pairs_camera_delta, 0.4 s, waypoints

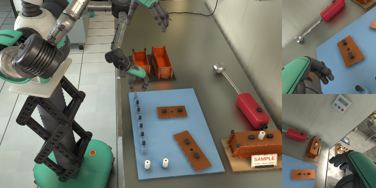R 16 -225 851, -1 73 68, 98 13 -12, 96, tips 15 -12 123, 21 106 124, 4 106 125, -13 107 122, -28 104 102. L -13 -27 1292, -2 73 68, -98 14 -17, 36, tips 15 -21 125, 24 -72 125, 6 -73 126, -10 -40 66, -22 -39 60. Base. Camera 990, 1 -73 -68

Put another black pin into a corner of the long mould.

R: position x=+0 y=-1 z=+0 rotation rx=+0.0 ry=+0.1 rz=-0.1 | L: position x=-4 y=+41 z=-24 rotation rx=-0.1 ry=+4.9 rz=+4.0 grip=+1 thumb thumb_x=+0 thumb_y=+1 thumb_z=+0 index index_x=+0 index_y=+0 index_z=+0 middle middle_x=+0 middle_y=+0 middle_z=+0 ring ring_x=+0 ring_y=+0 ring_z=+0 little little_x=+0 little_y=+0 little_z=+0 | base forward=+0 left=+0 turn_left=+0.0
